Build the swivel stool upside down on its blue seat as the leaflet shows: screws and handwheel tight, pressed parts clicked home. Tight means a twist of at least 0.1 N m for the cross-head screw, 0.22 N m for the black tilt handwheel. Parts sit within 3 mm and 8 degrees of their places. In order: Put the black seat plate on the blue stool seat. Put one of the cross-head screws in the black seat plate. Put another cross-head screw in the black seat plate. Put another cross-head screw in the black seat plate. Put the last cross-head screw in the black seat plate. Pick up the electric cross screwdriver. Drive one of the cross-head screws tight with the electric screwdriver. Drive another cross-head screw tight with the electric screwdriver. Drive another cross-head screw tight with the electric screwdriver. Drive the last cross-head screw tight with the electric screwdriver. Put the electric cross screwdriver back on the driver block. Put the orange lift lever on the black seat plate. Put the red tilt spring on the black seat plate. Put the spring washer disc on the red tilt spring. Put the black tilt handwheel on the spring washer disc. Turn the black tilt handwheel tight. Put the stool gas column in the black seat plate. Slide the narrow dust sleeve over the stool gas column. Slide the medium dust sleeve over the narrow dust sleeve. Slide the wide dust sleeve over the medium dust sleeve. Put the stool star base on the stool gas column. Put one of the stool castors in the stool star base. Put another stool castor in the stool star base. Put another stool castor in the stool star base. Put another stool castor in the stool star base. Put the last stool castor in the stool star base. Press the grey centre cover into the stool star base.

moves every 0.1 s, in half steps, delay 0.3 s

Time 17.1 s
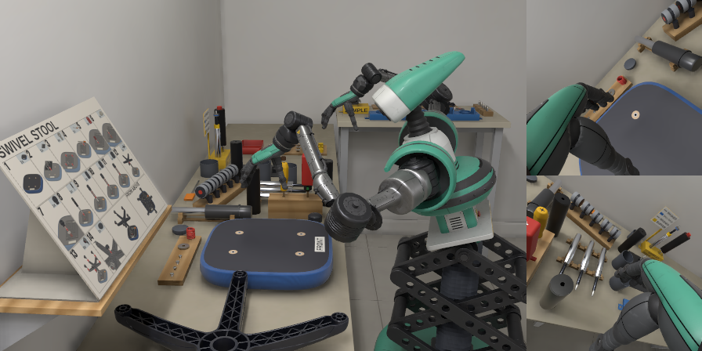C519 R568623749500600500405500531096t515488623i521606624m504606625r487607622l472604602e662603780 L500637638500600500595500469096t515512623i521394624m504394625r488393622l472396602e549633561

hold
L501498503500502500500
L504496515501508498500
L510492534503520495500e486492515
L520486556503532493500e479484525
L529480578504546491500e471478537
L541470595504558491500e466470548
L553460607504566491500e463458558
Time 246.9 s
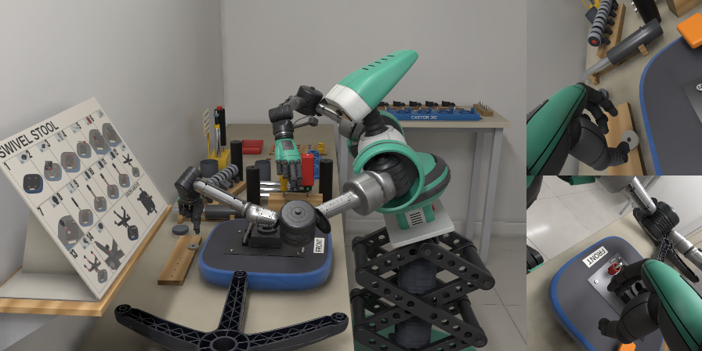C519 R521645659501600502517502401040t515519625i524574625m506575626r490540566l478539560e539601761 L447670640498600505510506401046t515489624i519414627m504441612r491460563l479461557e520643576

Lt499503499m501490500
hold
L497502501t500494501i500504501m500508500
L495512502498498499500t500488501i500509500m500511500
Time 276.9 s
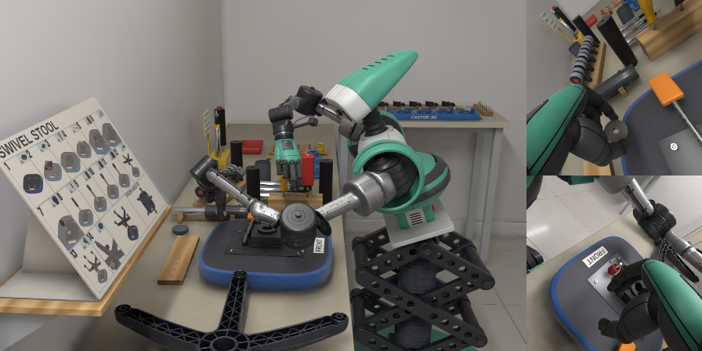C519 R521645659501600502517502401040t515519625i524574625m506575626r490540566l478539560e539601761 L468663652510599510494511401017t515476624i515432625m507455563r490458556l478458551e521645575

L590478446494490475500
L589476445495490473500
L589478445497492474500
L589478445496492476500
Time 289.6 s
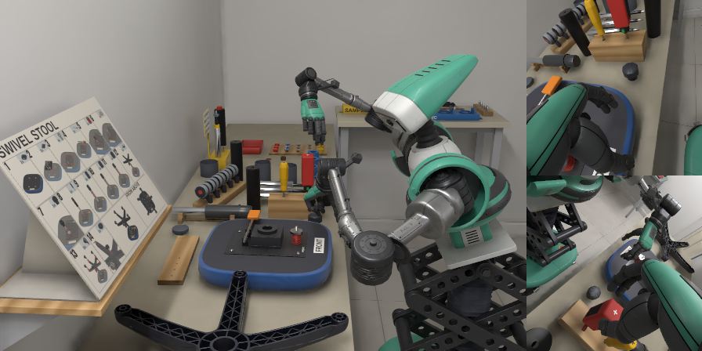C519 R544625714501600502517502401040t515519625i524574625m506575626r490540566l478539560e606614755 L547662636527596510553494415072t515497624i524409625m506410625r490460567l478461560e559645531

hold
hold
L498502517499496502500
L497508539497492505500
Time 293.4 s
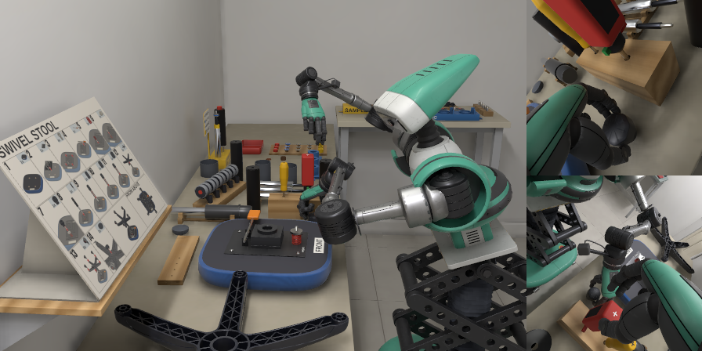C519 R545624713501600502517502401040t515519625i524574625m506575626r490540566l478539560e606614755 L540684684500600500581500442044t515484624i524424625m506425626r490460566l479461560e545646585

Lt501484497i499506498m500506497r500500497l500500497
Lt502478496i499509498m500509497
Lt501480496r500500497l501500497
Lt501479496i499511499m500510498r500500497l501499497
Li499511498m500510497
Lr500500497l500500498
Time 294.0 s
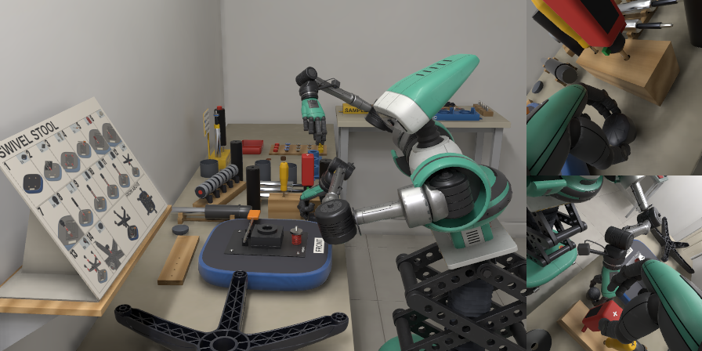C519 R545624713501600502517502401040t515519625i524574625m506575626r490540566l478539560e606614755 L540684684500600500581500442040t515482624i524426625m506427625r490460563l479461557e545646585

Lt502480496r500500497l500500498
hold
L500488500
L501474498r500499498l500499498
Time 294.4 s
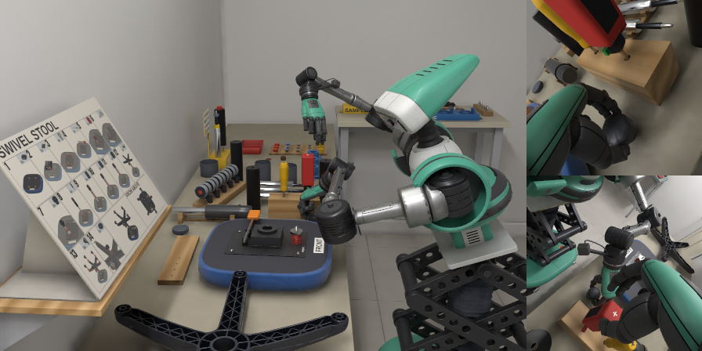C519 R545624713501600502517502401040t515519625i524574625m506575626r490540566l478539560e606614755 L540684684500600500581500442040t514482624i524427625m507427625r490460560l479460554e545646585

L500456491500494500500
L499440479500488500500
L498430459500478500500r499499499l500499499
L495424440500470500500e489466477
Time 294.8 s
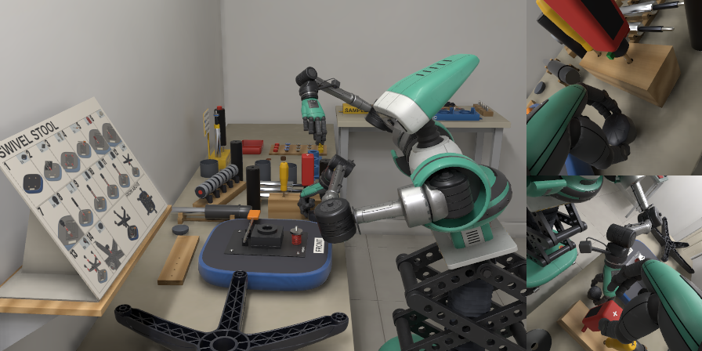C519 R545624713501600502517502401040t515519625i524574625m506575626r490540566l478539560e606614755 L540680684500600500582500442040t515482624i524427625m507427625r490460558l479460552e545645585

L493422430498464499500e485440471
L493422428498462499500r500498499e485414462
L491428427498462499500e490402455
L487436425498462499500e499400451
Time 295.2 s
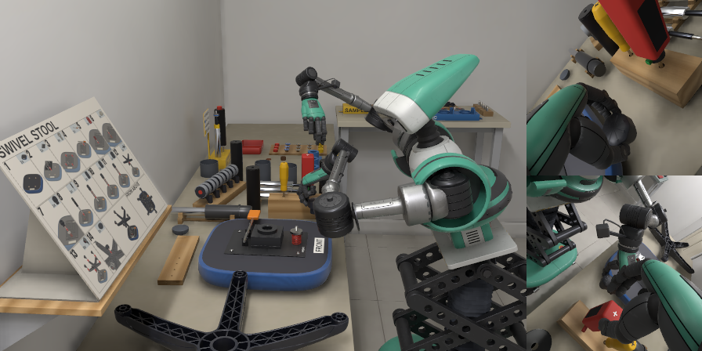C519 R545624713501600502517502401040t515519625i524574625m506575626r490540566l478539560e606614755 L539666674500600501591501458040t515482624i524427625m507427625r490459556l478458551e543640582

L484448422498462499500e507402444
L481456420499462497500e516406439
L473466418499462497500t503479495e524416436
L469474416498462499500e530424437
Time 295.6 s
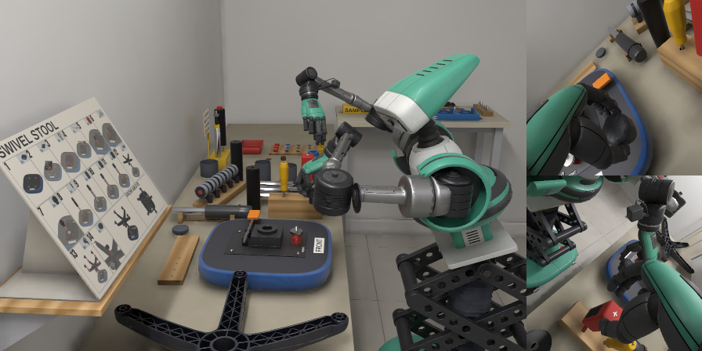C519 R545624713501600502517502401040t515519625i524574625m506575626r490540566l478539560e606614755 L537651658499600501599501485040t515482624i524427625m507427625r490457556l478458551e541621573

L465484415498462499500e531440440
L464492414498462499500e532456442
L463494416498464499500e526478446
L466500422498466499500e520494454
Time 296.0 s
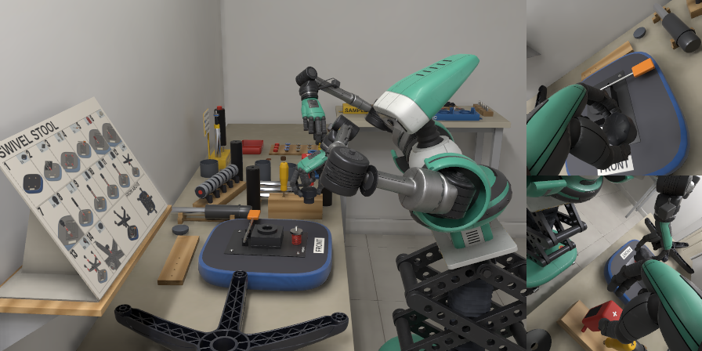C519 R545624713501600502517502401040t515519625i524574625m506575626r490540566l478539560e606614755 L531645640500600501599500513040t516482624i524426625m507427625r490457556l478458551e546603560

L474512443500474500500e519488465
L485530466500486500500e511494481
L494538484498494499500
L498536495
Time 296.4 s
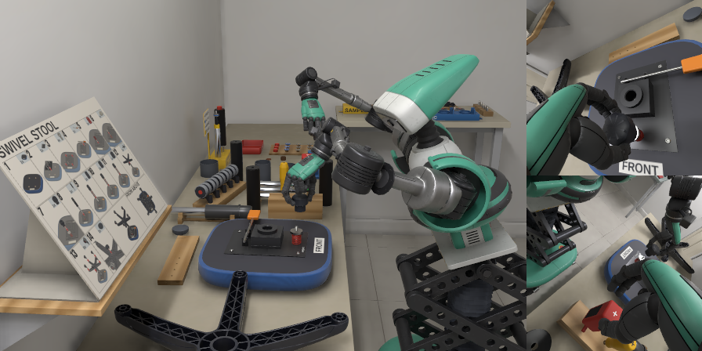C519 R545624713501600502517502401040t515519625i524574625m506575626r490540566l478539560e606614755 L524645623500600501593500538040t516482624i524426625m507427625r490457556l478458551e552597548

L500522500
hold
L502500501
hold
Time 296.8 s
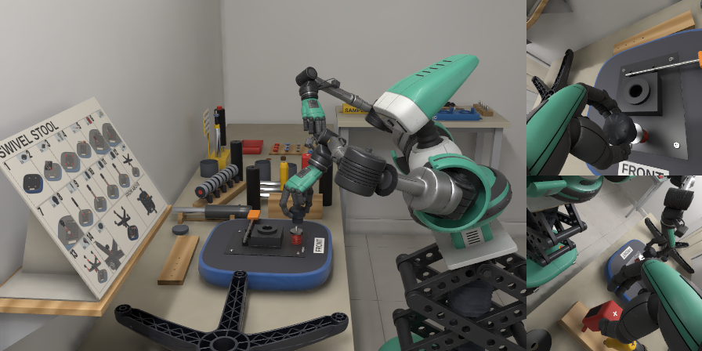C519 R545624713501600502517502401040t515519625i524574625m506575626r490540566l478539560e606614755 L522653620501600500591499542040t516482624i524426625m507427625r490457556l478458551e553598545

hold
hold
L499500497499500502500
L495500496
L494500495
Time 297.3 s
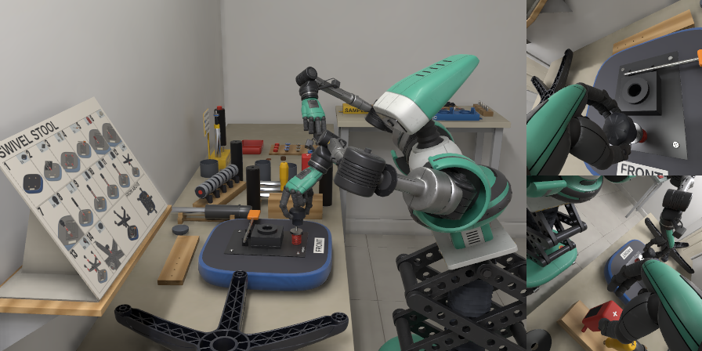C519 R545624713501600502517502401040t515519625i524574625m506575626r490540566l478539560e606614755 L522653620500600500591500542040t516482624i524426625m507427625r490457556l478458551e553599545

L495500496502500501500
L497500496
hold
Lt501479496m499509498
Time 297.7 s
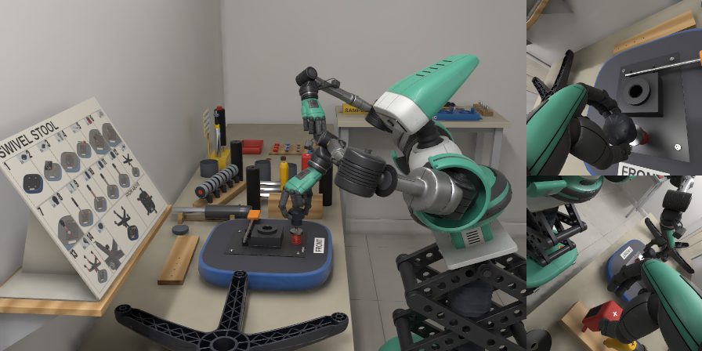C519 R545624713501600502517502401040t515519625i524574625m506575626r490540566l478539560e606614755 L522653620500600500591500542040t516482624i524426625m507427625r490457556l478458551e553599545

hold
hold
L503502499
L503506499
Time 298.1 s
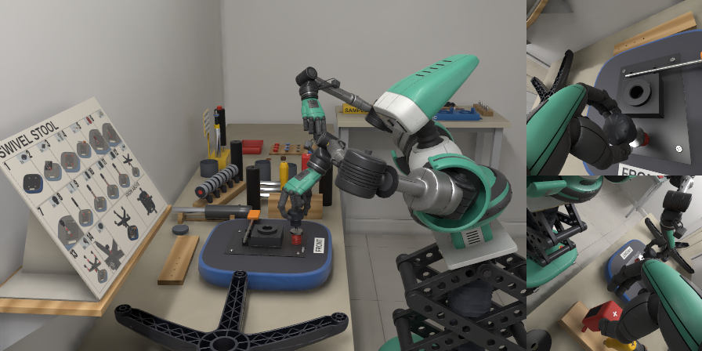C519 R545624713501600502517502401040t515519625i524574625m506575626r490540566l478539560e606614755 L521653619499600500591500542040t516482624i524426625m506427625r490457556l478458551e553599544

L501506498
L501504498
L501504498
L500504500
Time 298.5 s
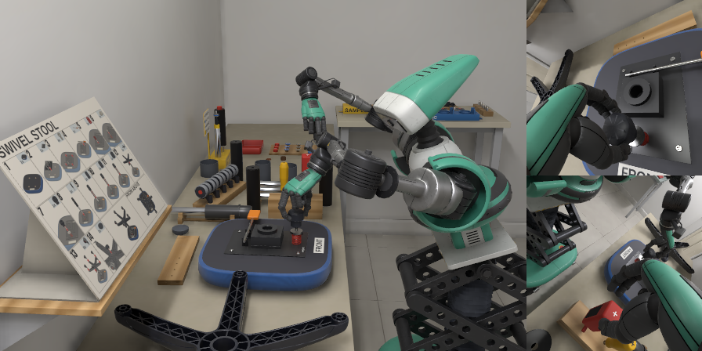C519 R545624713501600502517502401040t515519625i524574625m506575626r490540566l478539560e606614755 L521654619499600500591501542040t515482624i524426625m506427625r490457556l478458551e553599544

L502506501
L500498500
hold
L500500500
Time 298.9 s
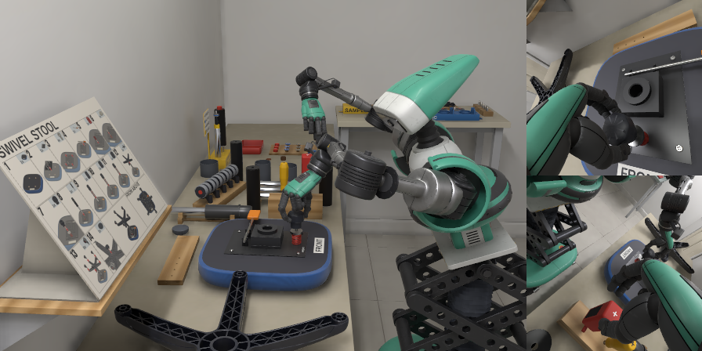C519 R545624713501600502517502401040t515519625i524574625m506575626r490540566l478539560e606614755 L521655619499600501591501542040t515482624i524426625m506427625r490457556l478458551e553600544

hold
hold
hold
L500494500
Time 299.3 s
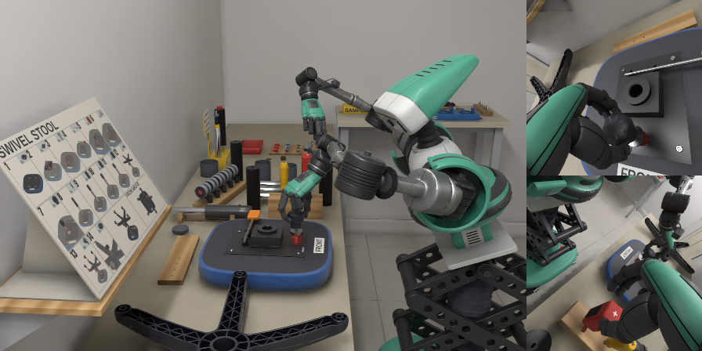C519 R545624713501600502517502401040t515519625i524574625m506575626r490540566l478539560e606614755 L521655619499600501591500542040t515482624i524426625m506427625r490457556l478458551e553600544

L501492503
L499492502
L500496500
hold
hold
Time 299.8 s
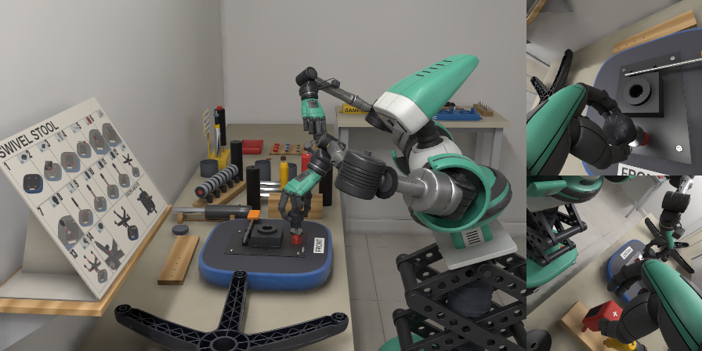C519 R545624713501600502517502401040t515519625i524574625m506575626r490540566l478539560e606614755 L521654619499600500591500542040t515482624i524426625m506427625r490457556l478458551e553600544

L500500500
L501502498501500498500
L501504498
L500504500
L500504500
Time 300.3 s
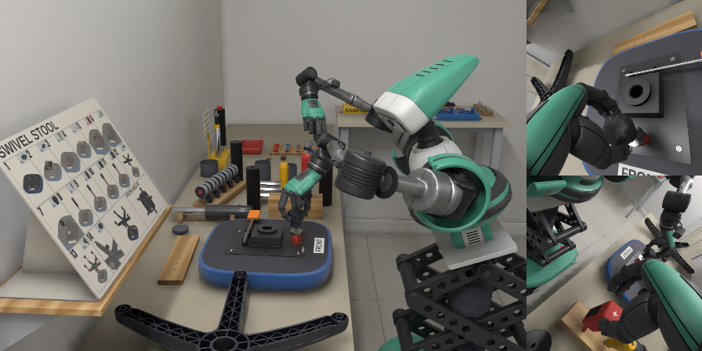C519 R545624713501600502517502401040t515519625i524574625m506575626r490540566l478539560e606614755 L521654619499600501591500542040t515482624i524426625m506427625r490457556l478458551e553600544

L500504500
L501504498
L501508498
L500500500
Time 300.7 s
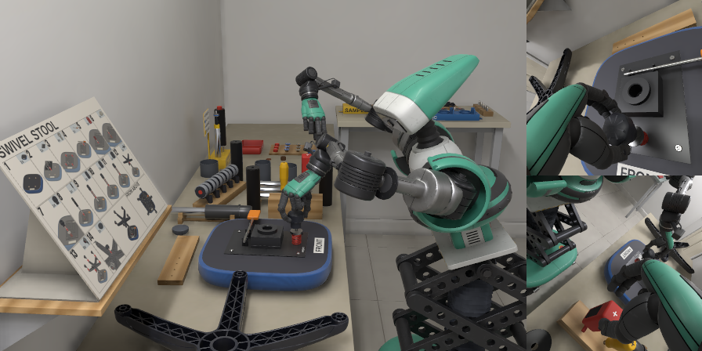C519 R545624713501600502517502401040t515519625i524574625m506575626r490540566l478539560e606614755 L521655619500600501591500542040t515482624i524426625m506427625r490457556l478458551e553600544

hold
hold
hold
hold
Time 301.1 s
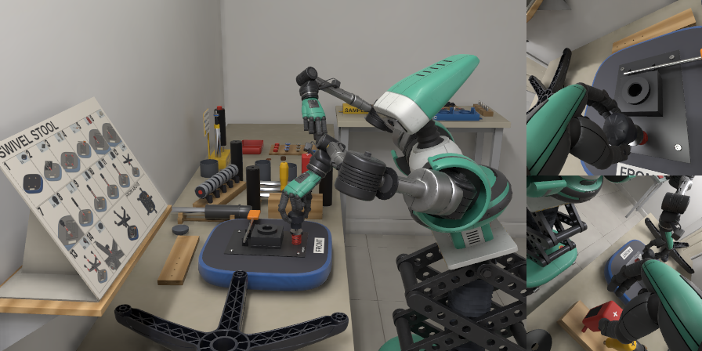C519 R545624713501600502517502401040t515519625i524574625m506575626r490540566l478539560e606614755 L521655619500600501591499542040t515482624i524427625m506427626r490457556l478458551e552600544

hold
L501496498
L501492498
L500492500
L502492501497500501500
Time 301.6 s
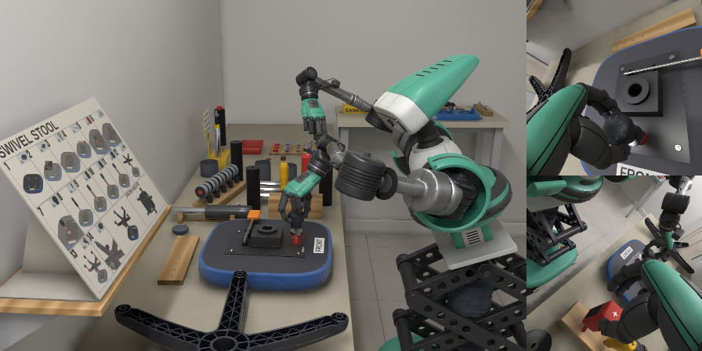C519 R545624713501600502517502401040t515519625i524574625m506575626r490540566l478539560e606614755 L521655619500600501591499542040t515482624i524427625m506427626r490457556l478458551e552600544

hold
hold
hold
hold
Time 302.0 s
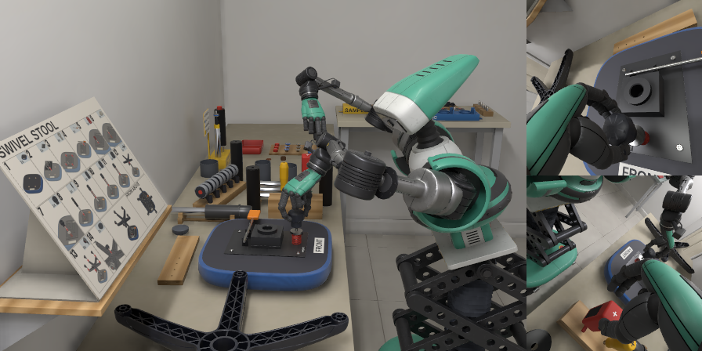C519 R545624713501600502517502401040t515519625i524574625m506575626r490540566l478539560e606614755 L521654619500600500591500542040t515482624i524427625m506427626r490457556l478458551e553600544

L499500502502500501500
L499502502
L500504500
L500504500
L500504500
L502504501
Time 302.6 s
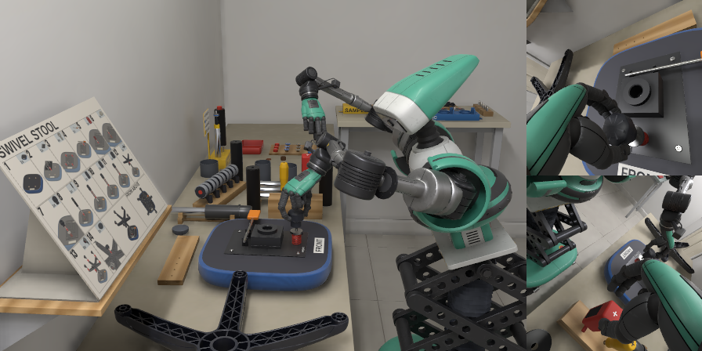C519 R545624713501600502517502401040t515519625i524574625m506575626r490540566l478539560e606614755 L521654619499600500591500542040t515482624i524427625m506427626r490457556l478458551e552600544

L503506499
L501506498
L500508500
L500496500
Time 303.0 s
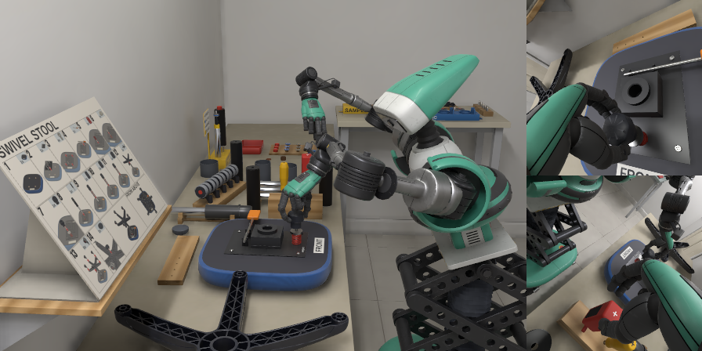C519 R545624713501600502517502401040t515519625i524574625m506575626r490540566l478539560e606614755 L521655619499600500591500542040t515482624i524427625m506427626r490457556l478458551e552600544

hold
hold
Lt501479495i498510498m501510497
hold
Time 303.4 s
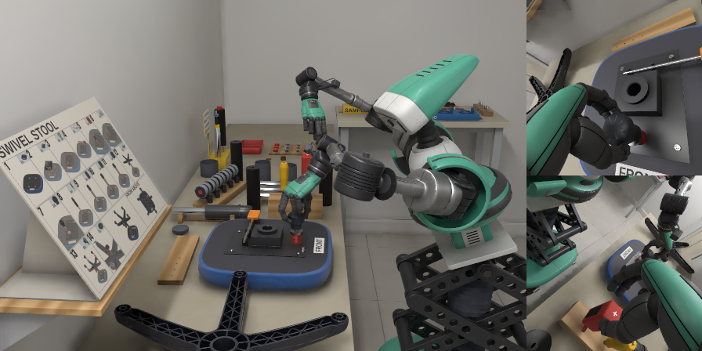C519 R545624713501600502517502401040t515519625i524574625m506575626r490540566l478539560e606614755 L521655619500600500591500542040t515482624i524427625m506427626r490457556l478458551e552601544

hold
L500496500
L500492500
L498490499
L496492498
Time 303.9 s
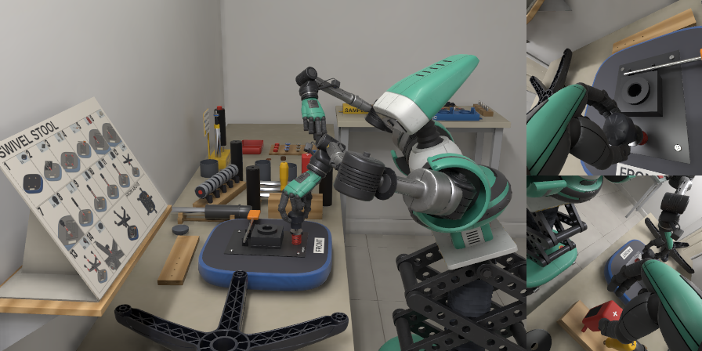C519 R545624713501600502517502401040t515519625i524574625m506575626r490540566l478539560e606614755 L521655619500600500591500542040t515482624i523427625m507427625r490457556l478458551e552601544

L498494499
hold
hold
hold
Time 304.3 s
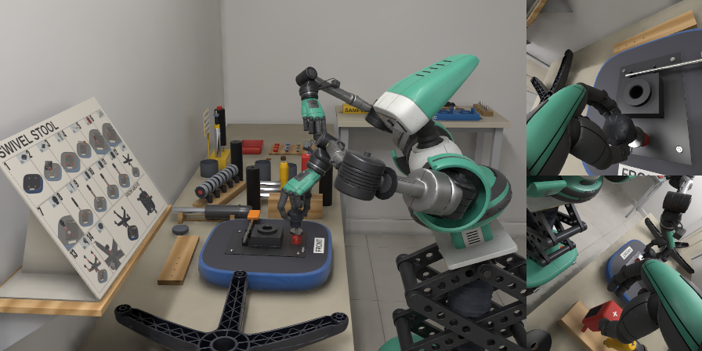C519 R545624713501600502517502401040t515519625i524574625m506575626r490540566l478539560e606614755 L521654619500600500591500542040t515482624i523426625m507427625r490457556l478458551e552600544

L500500500501500498500
L499504502
L501506503
L502506501
hold
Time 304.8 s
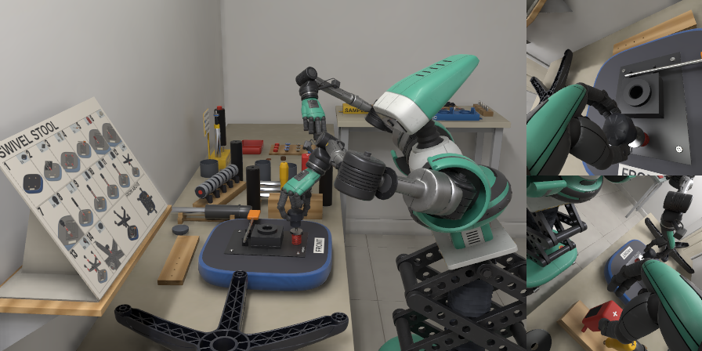C519 R545624713501600502517502401040t515519625i524574625m506575626r490540566l478539560e606614755 L521654619500600501591499542040t515482624i523426625m507427625r490457556l478458551e552600544

L501504498
L500504500
L500498500
L500498500
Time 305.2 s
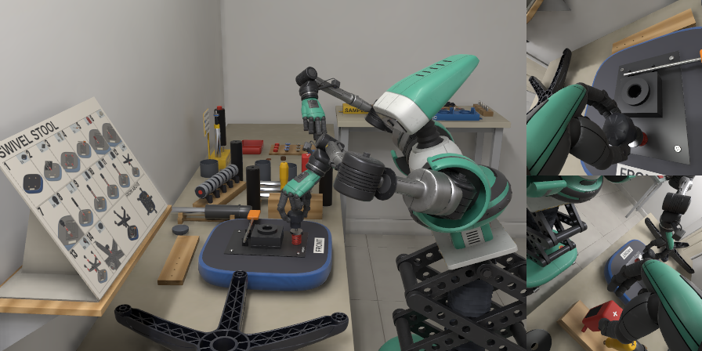C519 R545624713501600502517502401040t515519625i524574625m506575626r490540566l478539560e606614755 L521655619500600501591499542040t515482624i523426625m507427625r490457556l478458551e552601544

hold
hold
hold
Lt503479496
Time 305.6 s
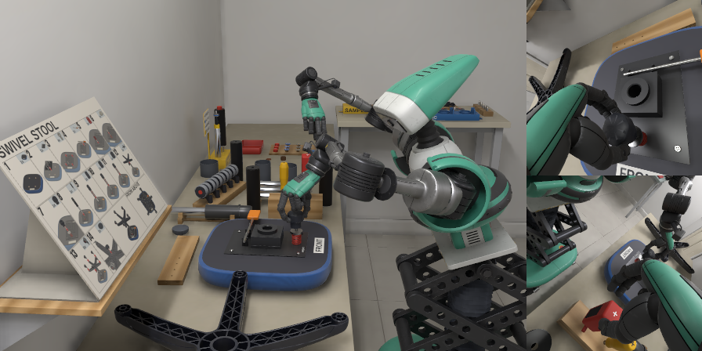C519 R545624713501600502517502401040t515519625i524574625m506575626r490540566l478539560e606614755 L521655619501600501591499542040t514482624i523427625m507427625r490457556l478458551e552601544

hold
L500498500
L500494500
L501492498
L500492496499500502500
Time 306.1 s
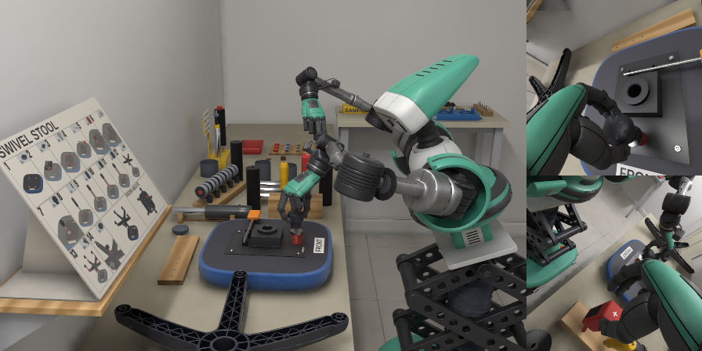C519 R545624713501600502517502401040t515519625i524574625m506575626r490540566l478539560e606614755 L521655619500600501591499542040t515482624i523427625m507427625r490457556l478458551e552601544

hold
hold
hold
L501500498
